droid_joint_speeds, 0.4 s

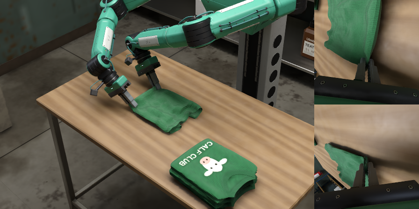R joints 67 29 -81 73 -68 69 -157, 634 -64 25, -24 62 -75, 7 -76 -65, 8. L joints 85 -17 -117 74 87 -105 93, 486 -81 24, 10 65 -75, 7 -76 -65, 7. Torso joints 625. Base. Camera 1566 1125 1177, -53 -59 -61, -72 69 -5

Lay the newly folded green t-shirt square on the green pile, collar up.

[0.17, 0.00, -0.03, 0.14, -0.04, 0.07, 0.25, 0.95, 0.18, 0.15, 0.12, 0.29, 0.07, 0.01, 0.09, 0.94, 0.000, 0.000, 0.000, 0.000]
